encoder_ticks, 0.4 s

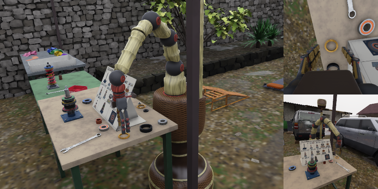R joints -25 18 30 85 0 48 30, 571 256 66, 0 -1 -100, -8 -100 1, 84. Torso joints 106. Base. Camera 985 1333 670, -42 -84 -35, -88 48 -7
1760,2247,2384,3015,2046,2595,2390,84,106,0,0,2048

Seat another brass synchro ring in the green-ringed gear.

1761,2249,2387,3016,2050,2587,2386,84,106,0,0,2048
